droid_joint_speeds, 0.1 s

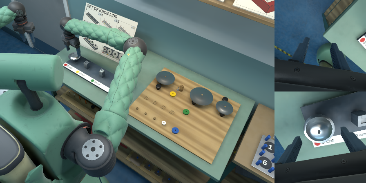R joints 98 -16 -99 78 99 -81 93, 599 446 99, 0 0 -100, -1 -100 0, 88. L joints 106 105 -93 123 93 -102 47, 450 664 184, 0 0 -100, 48 -88 0, 48. Torso joints 590. Base. Camera -149 -531 1124, 54 34 -77, 57 -82 4

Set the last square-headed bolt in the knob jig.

[0.07, 0.32, 0.01, 0.38, 0.01, 0.01, 0.28, 0.20, 0.00, 0.00, -0.01, 0.00, 0.00, 0.01, 0.00, 0.56, 0.003, 0.000, 0.000, 0.00]
